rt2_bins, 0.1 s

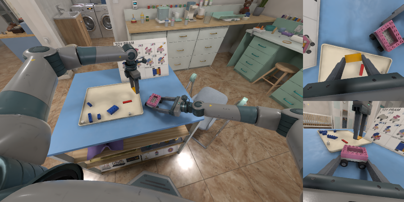R 594 68 821, 25 91 -34, 96 -26 0, 95. L 658 244 864, 1 0 -100, -70 -71 0, 63. Base. Head 12 49. Camera 133 17 1379, 64 13 -75, 20 -98 0

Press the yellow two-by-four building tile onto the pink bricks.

0 128 128 128 128 128 128 86 119 111 131 128 129 143 149 128 128 128 128 128
